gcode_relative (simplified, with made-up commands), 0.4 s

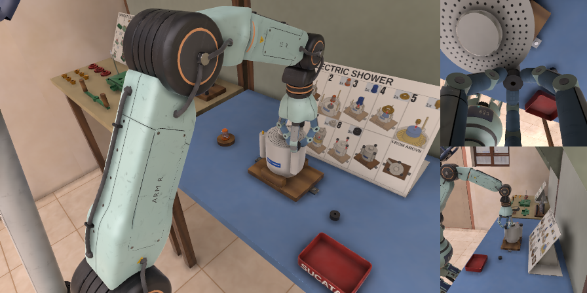R 490 -32 172, 0 0 -100, -17 -98 0, 20, tips 0 -18 145, 14 9 145, -17 8 145. Camera -94 -310 658, 58 55 -60, 62 -77 -11

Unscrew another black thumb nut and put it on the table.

G91 G1 X0.3 Y0.2 Z-0.1 A0.0 B0.0 C46.7 S4.7
M100 (index) 1.7 -0.2 0.8
M100 (middle) -0.3 0.9 0.2
